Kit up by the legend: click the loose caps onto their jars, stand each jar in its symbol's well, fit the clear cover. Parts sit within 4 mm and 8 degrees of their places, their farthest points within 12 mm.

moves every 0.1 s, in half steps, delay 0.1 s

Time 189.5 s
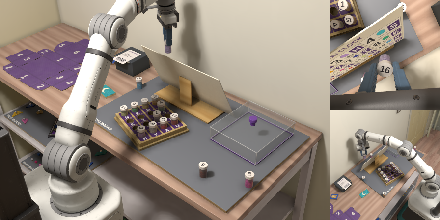C536 R493688627500600501471499596027e448636545

R471418426
R466434417
R463466409
R463508405
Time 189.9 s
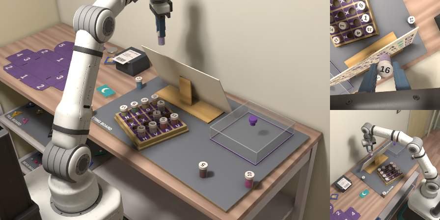C536 R486674610500600501471499596027e440623529

R466548413
R471574424
R474590438
R479598446
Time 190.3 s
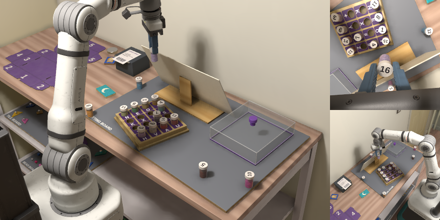C536 R480688594500600501471499596027e433615514

R481600452
R484602457
R484604463
R487608467
